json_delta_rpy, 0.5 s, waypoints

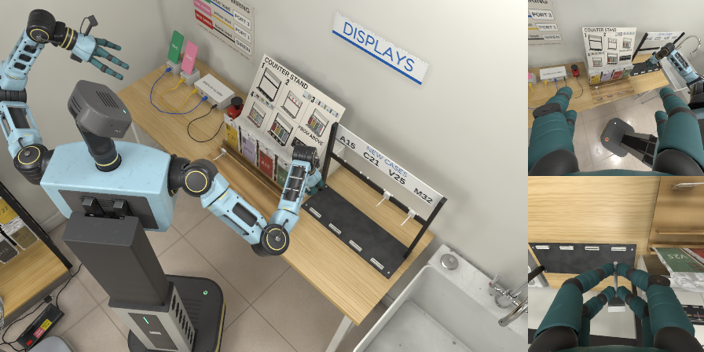R 272 -575 249, 9 -18 -98, 64 76 -8, 1, tips 19 -9 130, 19 8 131, -19 8 131, -19 -8 131. L 383 53 687, 22 -71 -67, -85 -48 23, 112, tips 19 66 131, 19 -66 131, -19 -66 131, -19 66 131. Base. Camera -601 -472 1587, 56 4 -83, 9 -100 1

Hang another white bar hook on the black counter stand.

{"right": {"position": {"x": -24.2, "y": -134.7, "z": 47.1}, "rotation": {"roll": 1.9, "pitch": 10.3, "yaw": -0.7}, "grip": 0.00, "thumb": {"thumb_x": 0.0, "thumb_y": 3.8, "thumb_z": -1.6}, "index": {"index_x": 0.0, "index_y": -6.3, "index_z": -2.8}, "middle": {"middle_x": 0.0, "middle_y": -6.3, "middle_z": -3.0}, "ring": {"ring_x": 0.0, "ring_y": 6.3, "ring_z": -2.8}}, "left": {"position": {"x": 0.2, "y": -0.5, "z": 0.0}}, "base": {"forward": -0.1, "left": -0.1, "turn_left": 0.0}}
